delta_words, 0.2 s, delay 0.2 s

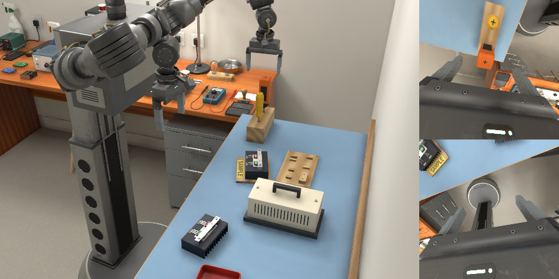R -123 633 1154, 0 100 0, -45 0 -89, 110. L 204 680 1631, 1 100 -1, -94 1 34, 110. Base. Camera 941, -1 52 85, 100 1 0

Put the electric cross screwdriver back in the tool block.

R left 1 tipaway 0 L left 49 up 31 away 4 tipaway 0 open 1 B500500500
